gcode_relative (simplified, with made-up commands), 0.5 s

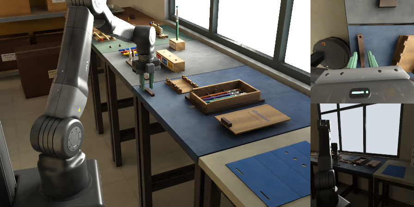R 417 418 24, 0 0 -100, 97 25 0, 31. Base. Camera 158 -925 617, 19 88 -44, 97 -22 -2

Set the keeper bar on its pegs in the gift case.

G91 G1 X-0.9 Y-0.1 Z-7.2 A0.0 B0.0 C0.0 S0.0
